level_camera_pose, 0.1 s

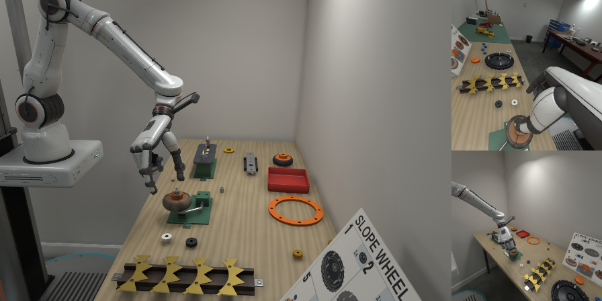R -163 430 862, 30 92 -25, -60 -1 -80, 54, tips 21 16 177, 21 121 179, 9 62 106, -14 57 94, -30 56 84. Base. Camera 1403, 0 36 93, 100 -1 0
R459607465530592475440499420054t500500500i500500500m500500500r500500500l500500500 B500500500

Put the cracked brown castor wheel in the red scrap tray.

R459608475541586469440500420042t500509500i500491500r500501500
